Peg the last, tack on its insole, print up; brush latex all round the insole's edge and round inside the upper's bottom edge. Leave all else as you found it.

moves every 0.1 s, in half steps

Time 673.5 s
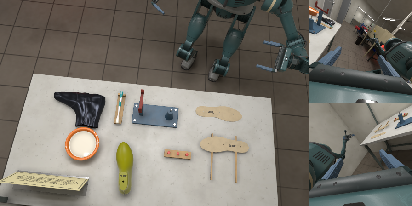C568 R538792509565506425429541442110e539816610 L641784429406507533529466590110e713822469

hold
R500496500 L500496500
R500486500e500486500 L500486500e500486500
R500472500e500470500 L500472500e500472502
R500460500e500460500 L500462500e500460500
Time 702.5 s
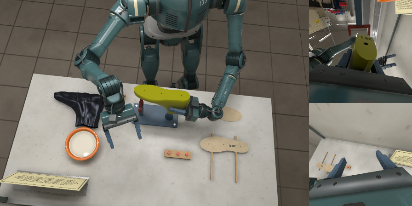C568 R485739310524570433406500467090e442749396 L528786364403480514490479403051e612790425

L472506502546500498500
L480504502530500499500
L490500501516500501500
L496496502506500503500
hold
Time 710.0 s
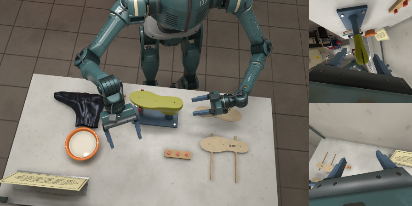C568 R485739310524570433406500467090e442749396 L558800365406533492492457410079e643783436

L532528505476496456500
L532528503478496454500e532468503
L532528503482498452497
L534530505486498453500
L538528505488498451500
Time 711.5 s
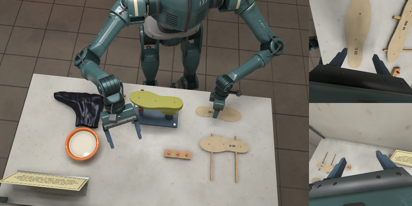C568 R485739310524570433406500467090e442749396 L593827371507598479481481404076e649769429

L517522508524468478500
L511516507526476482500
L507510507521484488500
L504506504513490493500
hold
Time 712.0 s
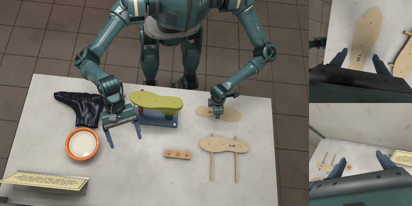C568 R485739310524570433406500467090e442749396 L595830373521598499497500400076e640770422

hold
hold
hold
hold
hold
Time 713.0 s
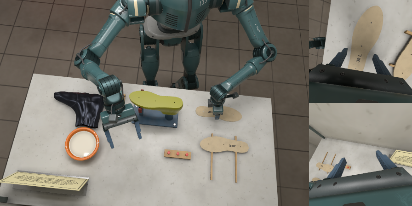C568 R485739310524570433406500467090e442749396 L595832373521598499497500400076e640771422

L500510500
L500510500500498500500
L500510502
L500510502
L500510500502500502500
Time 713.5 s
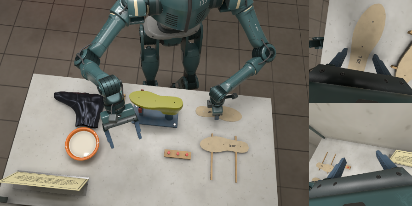C568 R485739310524570433406500467090e442749396 L595835373521598499498500400076e640772422

L500510500
L500508500
L500508500
L500510500
L500510500
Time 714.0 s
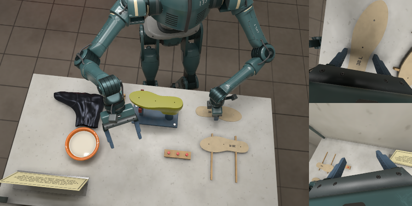C568 R485739310524570433406500467090e442749396 L595837373520598500498500400076e639773423

L500510500
L500500500
hold
hold
hold
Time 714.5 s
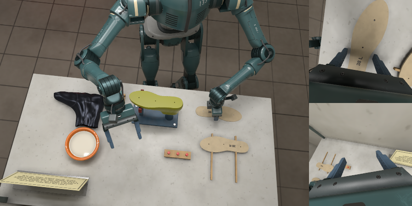C568 R485739310524570433406500467090e442749396 L595838373520598500498501400076e639773423

hold
hold
L500500500500500500495
hold
L500500500500500500495
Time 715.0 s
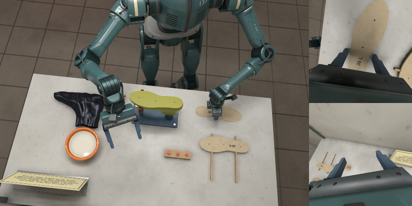C568 R485739310524570433406500467090e442749396 L595838373520598500498501400067e639773423

hold
L500500500500500500495
hold
L500500500500500500495
hold
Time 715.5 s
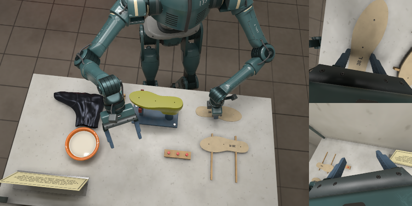C568 R485739310524570433406500467090e442749396 L595837373520598500498500400059e639773423

L500502500500500500495
hold
L500502500500500500495
hold
hold
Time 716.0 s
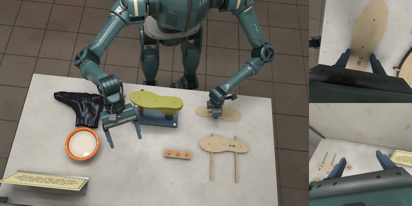C568 R485739310524570433406500467090e442749396 L595837373520598499498500400058e639773423

L500492500
L500480500
L502458498
L502438500
L500422500
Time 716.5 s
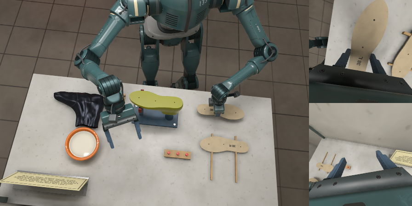C568 R485739310524570433406500467090e442749396 L595827373520598500498500400058e641770422

L500412500
L500408500
L500406500e512438477
L502406500500500498500e516414473
L502406502e514406477
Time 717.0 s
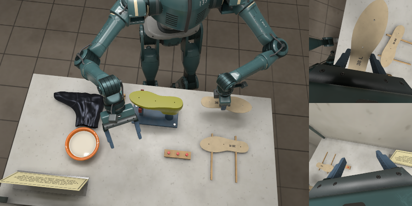C568 R485739310524570433406500467090e442749396 L595801373521598499498500400058e644755417

L500406502e512402483
L500408500e507402489
Re498498502 L500412500502500500500e503402494
L500418500e500404500
L500438500e498426504
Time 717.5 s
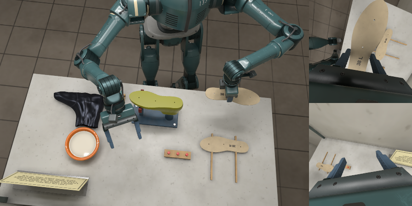C568 R485739310524570433406500467090e441749396 L595776373520598499498500400058e646728415

L500460500e499450506
L502480500e496472502
Le498492500
hold
hold
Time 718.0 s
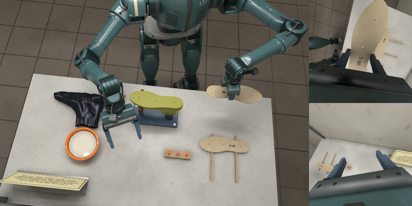C568 R485739310524570433406500467090e442749396 L595772373520598500498500400058e646721415

hold
B500503494
B499508484
L500500500 B499513472
B499518461
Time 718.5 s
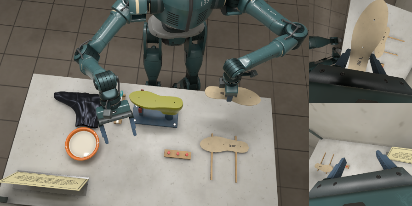C568 R479739315519570432404500473090e441749402 L592772371520598498492500400058e646722411

B498523452
B498527443
B498530436
B499533430
B499534426
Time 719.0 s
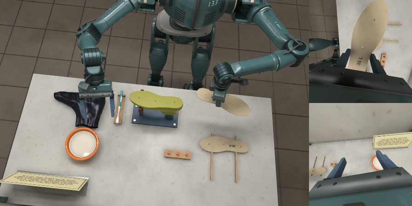C568 R457739337503570429400500496090e441749428 L581772364519598494468500405058e643722392

B499535424
B498536423
B498535425
B499534427
B499532433
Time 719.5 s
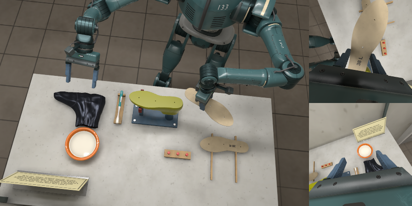C568 R439739369482570431403500525090e450749462 L566772359517598488442500418058e633722368

B498528440
B498524447
B499520456
B499516466
B499511477
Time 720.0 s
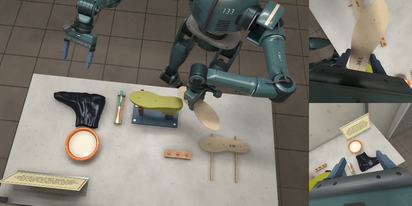C568 R433739390471570435409500541090e461749481 L556772359514598486429500429058e622722355

B499505488
hold
hold
hold
hold
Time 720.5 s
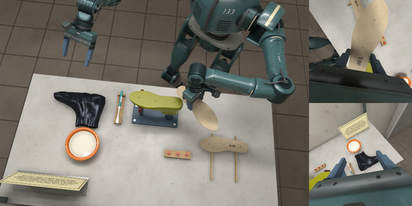C568 R433739391470570436409500542090e462749483 L555772359514598486428500430058e621722354

hold
hold
L498498500500506500500
L498496500500514500500
L496494502500526500500
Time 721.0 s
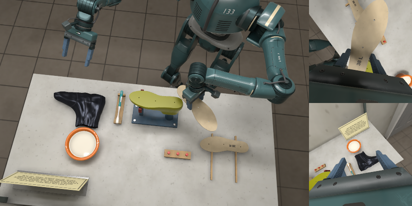C568 R433739391470570436409500543090e462749483 L555772359513598485423500436058e621721354

L496492502500534500500
L494490501500540500500
L492490503500542500500
L488492505500542500500
L488492505500542500500
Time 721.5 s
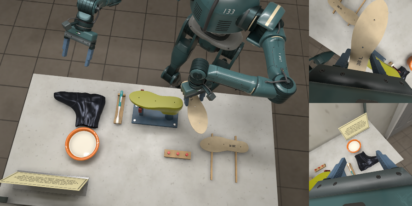C568 R433739391470570436409500543090e462749483 L552770360506598481405500470058e622721354

L486494505500542500500
L485494507498542500500
L483494509498542500500
L481494508500542500500
L479496510500542500500
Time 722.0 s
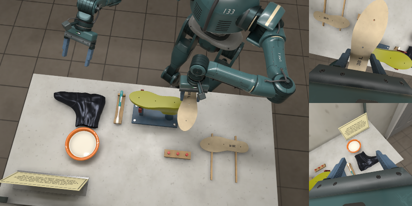C568 R433739392470570436409500543090e462749483 L548768362498598480401500510058e621721354

L479498512500542500500
L477498512500542500500
L475498512500542500500
L473498514500542500500
L473500516500542500500
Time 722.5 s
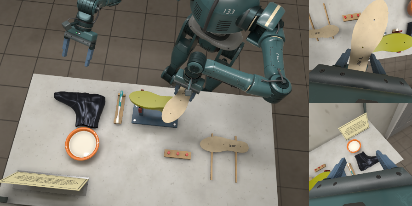C568 R433739391470570436410500543090e462749483 L541767366490598482413500549058e618721354

L472502518500542500500
L470502517500542500500
L468504517500542500500e480498504
L466504517500542500500
L466506521500544500500
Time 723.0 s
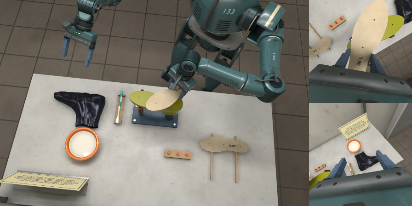C568 R433739391470570436410500543090e462749483 L532768370484598487440501580058e613722355

L466508521500544500500
L464510521500542502500
L462512521500542500500
L460514523500542500500
L460518525500542500500
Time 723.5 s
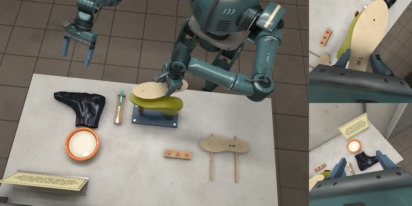C568 R433739392470570436410500543090e462749483 L522772376481598495477500597058e604725357

L462526523500540500500
L466530521500536502500
L475526516500526502500
L483522511500518500500
hold
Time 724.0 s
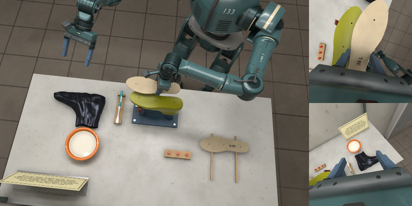C568 R433739392470570436410500543090e462749483 L514779381480598500503500600058e597729359

L498504502
L500500500
hold
L502500498
L503500488500502500500
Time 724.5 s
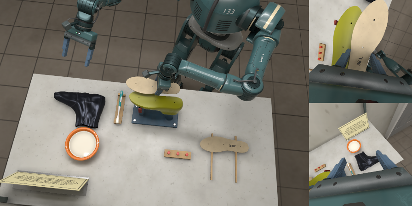C568 R433739392470570436409500543090e462749483 L515779380480598500503500600058e597730359

L506502476
L509502465
L510504455498500502500
L510506453498502502500
L510508457
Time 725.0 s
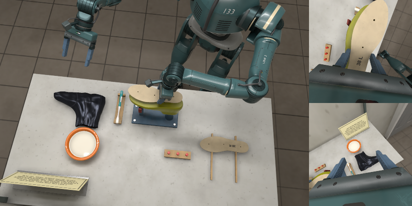C568 R433739391470570436409500543090e462749483 L517780370479598500504501600058e602731357

L507508468
L506506478
hold
hold
L500500500
